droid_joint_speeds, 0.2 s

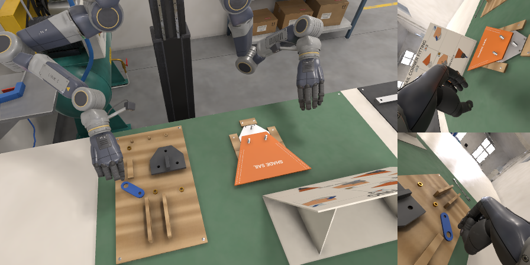R joints 75 77 -110 113 19 -36 57, 513 -244 57, 35 -1 -94, 91 26 33, 0, tips 21 44 80, 18 47 124, 6 43 75, -10 40 67, -23 38 60. L joints 89 21 -43 120 54 -92 -56, 400 376 97, 33 18 -93, -83 52 -20, 30, tips 15 -24 125, 21 -69 126, 4 -69 125, -12 -70 122, -27 -72 109. Torso joints 626. Base. Camera 909 -79 699, -61 11 -78, 22 98 -3

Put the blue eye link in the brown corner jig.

[0.00, 0.00, 0.00, 0.00, 0.00, 0.00, 0.00, 1.00, -0.005, -0.021, 0.093, -0.008, 0.091, 0.018, 0.000, 0.000, 0.000, 0.000, 0.000, 0.000, 0.000, 0.000, 0.000, 0.00, 0.00, 0.00, 0.00, 0.00, 0.00, 0.00, 0.69, 0.000, 0.000, 0.000, 0.000, 0.000, 0.000, 0.000, 0.000, 0.000, 0.000, 0.000, 0.000, 0.000, 0.000, 0.000, 0.000, 0.000, 0.000, 0.00]
